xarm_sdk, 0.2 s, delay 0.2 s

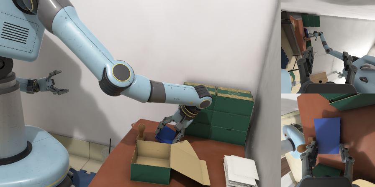R 450 -490 35, -14 49 -86, 41 -77 -50, 65. L 301 61 147, 33 -90 29, -10 27 96, 84. Camera -276 -1034 547, 67 65 -35, 71 -70 6
right.set_servo_cartesian([450.1, -490.1, 35.1, -150.1, -5.4, 24.9])
right.set_gripper_position(535)
left.set_servo_cartesian([300.9, 60.9, 146.8, 73.0, -0.2, 20.4])
left.set_gripper_position(690)

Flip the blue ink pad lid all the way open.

right.set_servo_cartesian([451.8, -494.1, 38.5, -142.6, -4.8, 24.2])
right.set_gripper_position(407)
left.set_servo_cartesian([300.8, 60.9, 147.1, 72.9, -0.1, 20.4])
